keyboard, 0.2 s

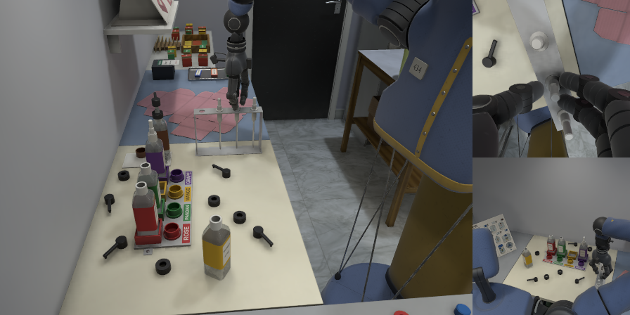R 4 510 1115, 1 100 3, 28 -3 96, 17, tips 0 -20 176, 15 19 178, -15 19 178. Base. Camera 710, 0 55 83, 100 0 0

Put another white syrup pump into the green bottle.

> f6
